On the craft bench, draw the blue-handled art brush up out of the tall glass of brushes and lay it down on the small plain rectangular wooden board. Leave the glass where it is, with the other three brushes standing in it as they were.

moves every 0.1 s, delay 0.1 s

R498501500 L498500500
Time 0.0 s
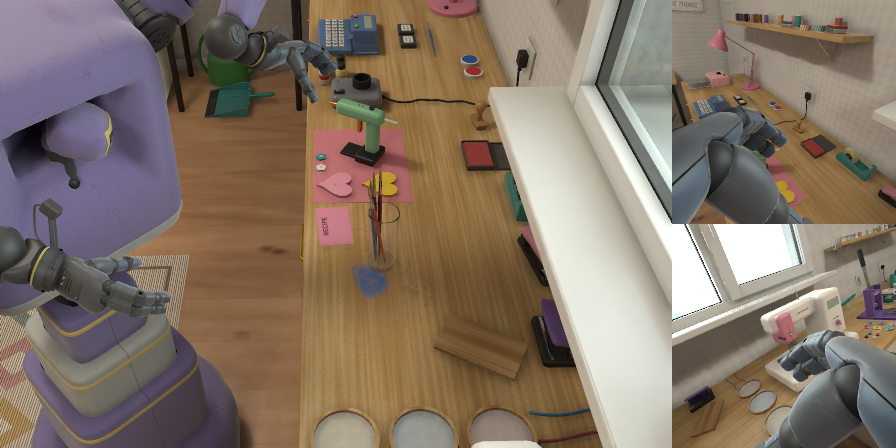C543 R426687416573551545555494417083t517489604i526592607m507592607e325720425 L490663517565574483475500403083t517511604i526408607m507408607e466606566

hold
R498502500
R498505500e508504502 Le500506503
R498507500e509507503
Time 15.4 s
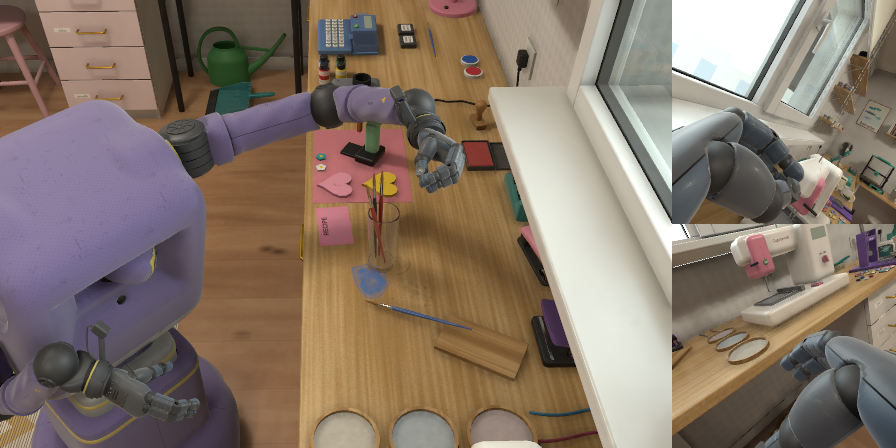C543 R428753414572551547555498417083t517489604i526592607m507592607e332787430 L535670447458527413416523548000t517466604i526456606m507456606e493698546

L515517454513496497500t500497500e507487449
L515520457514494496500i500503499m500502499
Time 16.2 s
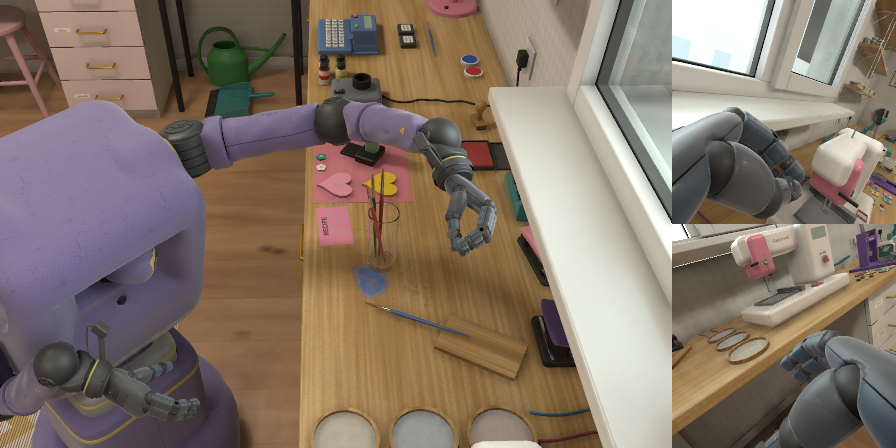C543 R428753414572551547555498417083t517489604i526592607m507592607e332787430 L543678427465546419414518547000t517465605i526457606m507457606e494692528

L500510491505495503500t500505501i500494501m500494501
L502515485508492505500t500515501i500484501m500485501
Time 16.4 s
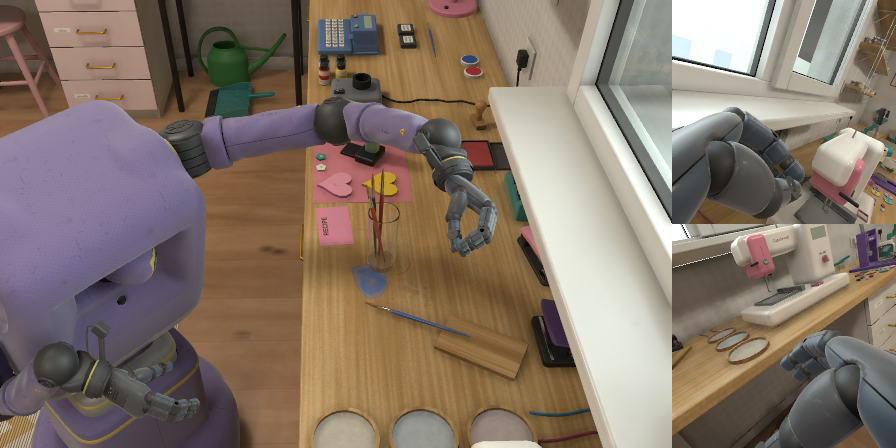C543 R428753414572551547555498417083t517489604i526592607m507592607e332787430 L544680426466547419412515546000t517466605i526456606m507456606e494692527

L504519483509490507500t500521500i500477500m500476501
L505524483510489508500t500518500i500481500m500481500
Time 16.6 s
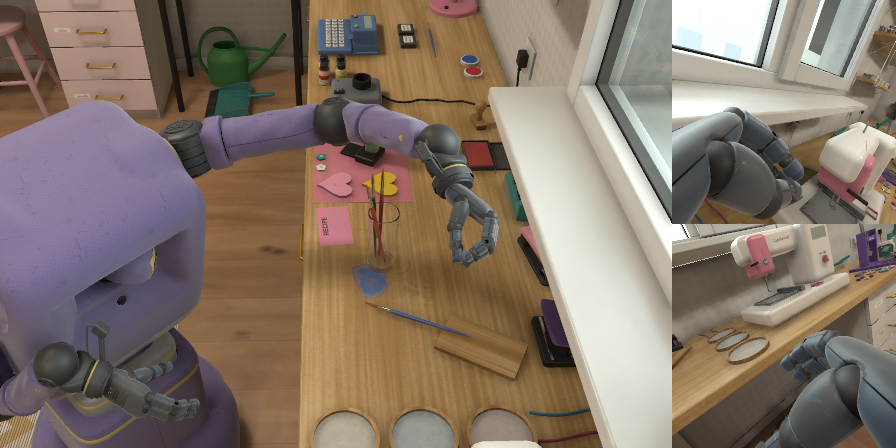C543 R428753414572551547555498417083t517489604i526592607m507592607e332787430 L545683422469551420409508541009t517473606i526448607m507448607e494690523

L505526485510488508500
L504526488510487507500
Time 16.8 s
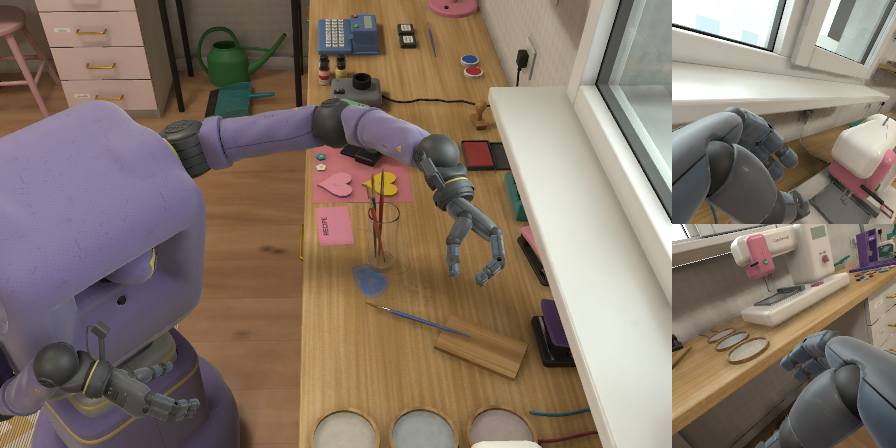C543 R428753414572551547555498417083t517489604i526592607m507592607e332787430 L547689419472555421406500533034t517484606i526435607m507435607e493688519

L504527490510486507500
L504527493510486506500
